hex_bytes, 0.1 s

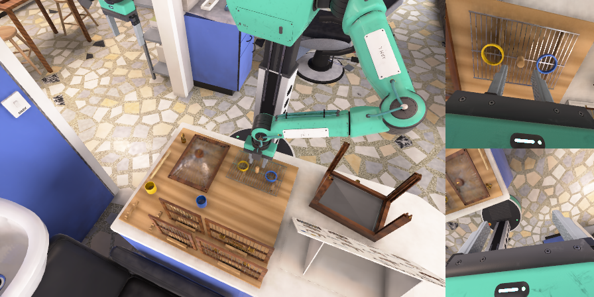R -335 462 816, 0 100 0, -84 0 54, 110. L 123 832 535, 1 100 0, 91 -1 -41, 42. Base. Camera 930, -2 81 59, 100 2 0

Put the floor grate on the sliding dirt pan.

80080080080080080000080380383880A7F18009E4800800800
